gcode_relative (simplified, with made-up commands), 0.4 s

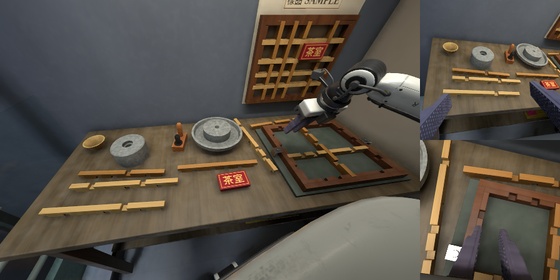R 403 -518 907, 42 -10 -90, -22 -98 0, 28. L 273 334 1132, 64 -54 -55, -39 -84 37, 128. Base. Head -26 42. Camera 145 -36 1249, 67 -32 -67, -43 -90 0

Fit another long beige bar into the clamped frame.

T1 G91 G1 X58.8 Y73.3 Z-15.3 A-0.1 B0.7 C2.9 S27.8
